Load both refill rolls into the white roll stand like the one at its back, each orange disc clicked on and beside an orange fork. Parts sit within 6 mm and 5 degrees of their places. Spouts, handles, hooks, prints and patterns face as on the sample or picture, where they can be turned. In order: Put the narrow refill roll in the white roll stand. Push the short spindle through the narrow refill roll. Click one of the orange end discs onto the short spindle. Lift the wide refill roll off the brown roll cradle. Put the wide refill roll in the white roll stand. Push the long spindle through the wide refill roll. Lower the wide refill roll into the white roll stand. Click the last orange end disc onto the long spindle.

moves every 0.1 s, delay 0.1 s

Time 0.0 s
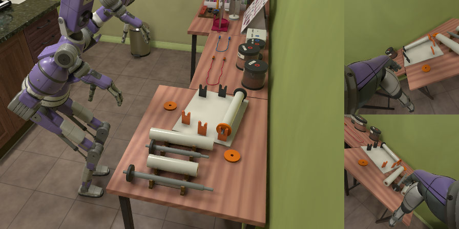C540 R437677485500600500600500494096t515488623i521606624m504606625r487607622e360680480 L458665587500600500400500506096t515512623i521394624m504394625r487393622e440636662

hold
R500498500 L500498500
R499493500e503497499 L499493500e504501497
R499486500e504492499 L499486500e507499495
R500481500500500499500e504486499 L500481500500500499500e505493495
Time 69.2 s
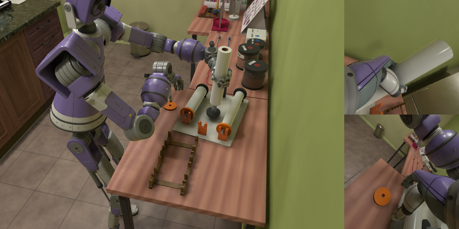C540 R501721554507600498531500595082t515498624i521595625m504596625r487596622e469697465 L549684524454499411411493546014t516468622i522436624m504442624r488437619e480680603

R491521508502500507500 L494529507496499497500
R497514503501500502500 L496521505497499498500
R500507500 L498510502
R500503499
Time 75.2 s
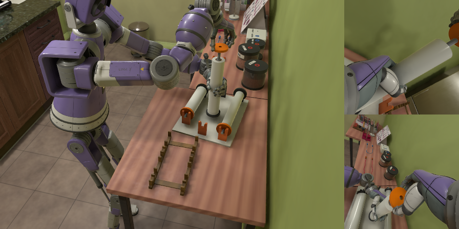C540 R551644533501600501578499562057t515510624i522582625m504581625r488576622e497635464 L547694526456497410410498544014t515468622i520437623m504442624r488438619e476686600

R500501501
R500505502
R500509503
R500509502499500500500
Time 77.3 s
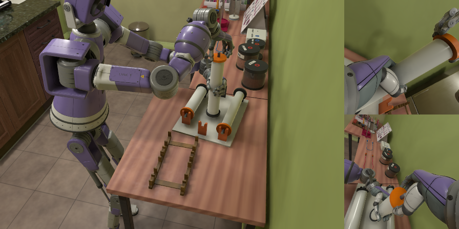C540 R551657534502600501578498562056t515510624i522582625m504581625r488576622e496644462 L547694526456497410410498544014t515468622i521436623m504442624r488438619e476686600

R501512500
Rt503535493i499479497r500495499
hold
hold
R501506499
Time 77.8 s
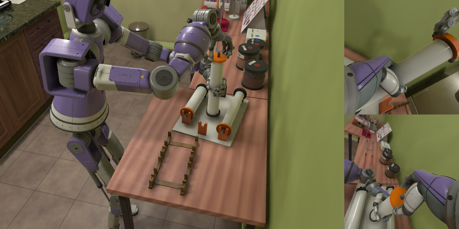C540 R551657534502600501578498562056t515510624i522582625m504581625r487575621e496644462 L547694526456497410410498544014t515468622i521436623m504442624r488438619e476686600

R500502499
R500498499
R500495499
R500495500
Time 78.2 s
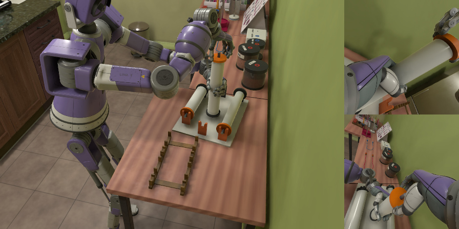C540 R551656534501600500578499562056t516510624i522582625m504581625r487574621e496643462 L547694526456497410410498545014t516468622i521436623m504442624r488438619e476686600

hold
Rr501498500
hold
Rt501527496i499484498m500492499
R500501500t500509500i499494500m500497500r500499500
R500503500t500499500i500501500m500501500r499500500
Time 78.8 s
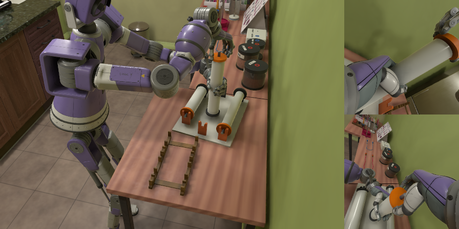C540 R551656534501600500578499562057t516510624i522582625m504581625r487575622e496643462 L547694526456497410410498544014t516468622i521436623m504442624r488438619e476686600

Rt500499500i500501500r500501500
Rt500499500i500502500m500502500r500502500
Rt500499500i500502500m500502500r500503500
R500499500t500495500i500505500m500505500r500507500
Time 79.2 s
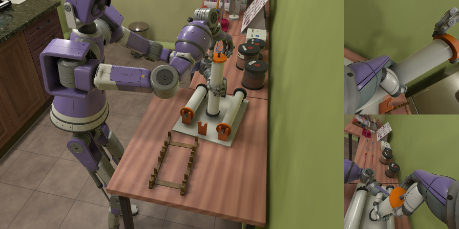C540 R551657534501600500578499562063t515507624i522585626m504584625r487577622e496643462 L547694526456497410410498544014t516468622i521436623m504442624r488438619e476686600

R499489499t500492500i499510500m500511500r500515500
R499477498t500491500i499510500m500511500r501517500
R496465491t500495500i499505500m500507500 L500498500
R492460482m500502500 L500496500501500499500
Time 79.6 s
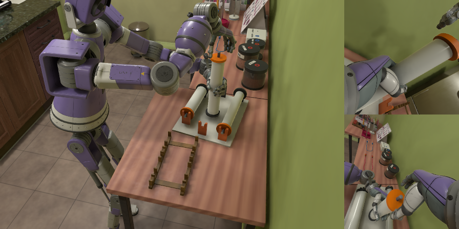C540 R550648532501600500578499562083t515498624i522595626m504595625r488594622e497638463 L547694526456497410410498544014t516468622i521436623m504442624r488438619e476686600

R487469468e496485476 L500489500502500499500
R484484458500500501500t500501500e493496464 L500482501504500498500
R483499454 L501479502509499495500
R483509457 L501482503514499493500
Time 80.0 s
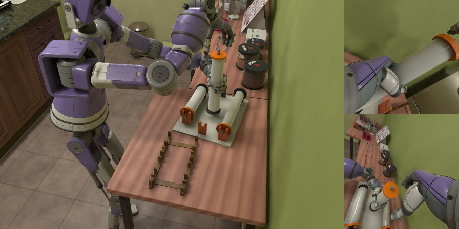C540 R543640514501600500578499562082t515498624i521595626m504595625r488595622e494636450 L547687527456507410410498544014t515468622i521437623m504442624r488438619e477683604

R486513465 L501486505517500492500
R488513471 L501491505518500492500
R490513475 L501496505518499492500
R491513477 L501500504518499492500
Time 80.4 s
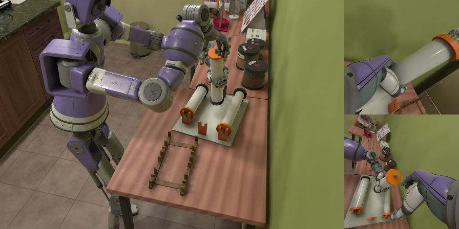C540 R539645503501600500578499562082t515498624i521595626m504595625r488595622e489642437 L548686528459531414410497543014t515468622i521437623m504442624r488438619e478674611

R492512481 L501503504518500491500
R493511483 L501505504518500491500e504480509
R494510485 L501506504517499492500e504481508
R495510487 L501507503517499492500e504483507
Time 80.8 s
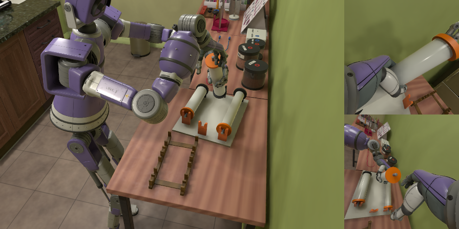C540 R536650495501600500578499562082t515498624i521595626m504595625r488595622e485646430 L549689531466559427409497541014t515468622i521436623m504442624r488438619e480666615

R496509489 L500509503518499492500e504484505
R496507491 L500509503518500492500e504485503
R497504493 L501508503518500491500e504486501
R497505495 L501511503518500491500e505488500
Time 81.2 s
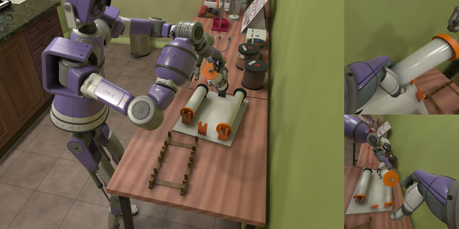C540 R534653492500600500578500562082t515498624i521595626m504595625r488595622e482649427 L549694532473577442408498540014t515468622i521436623m504442624r488438619e481660616

L500511502518499492500
R499501499 L500513502518499492500
R500500500 L500513502518500492500
L500516502518500491500
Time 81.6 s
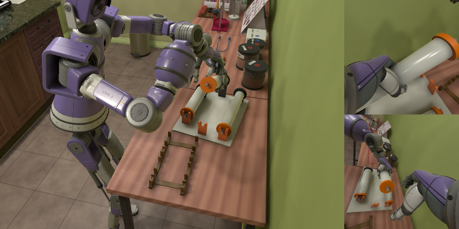C540 R534653491500600500578500562082t515498624i521595626m504595625r488595622e481649426 L550701534483592464408498539014t516468622i521436623m504442624r488438619e484657615

L500518502518500491500
L500521502517499492500
L500521502516499493500
L500521501514500494500
